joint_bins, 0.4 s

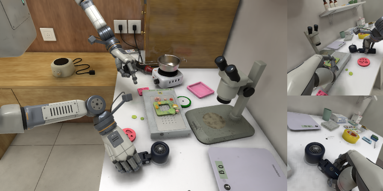R joints -6 18 -26 88 147 69 -67, 384 -242 768, 29 3 -96, 38 -92 8, 30, tips 16 24 124, 20 72 125, 5 67 125, -12 64 122, -28 67 109. L joints 50 54 -99 98 30 1 48, 384 67 873, -1 -43 -90, -75 60 -28, 0, tips 33 -78 94, 29 -110 122, 5 -40 64, -10 -38 59, -22 -38 54. Torso joints 687. Camera 355 -574 1310, 13 76 -63, 99 -15 2

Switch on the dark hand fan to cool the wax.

128 128 128 128 128 128 128 109 126 101 135 128 146 131 128 142 131 128 134 128 128 134 128 128 128 128 128 128 128 128 0 128 128 128 128 128 128 128 128 128 128 128 128 128 128 128 128
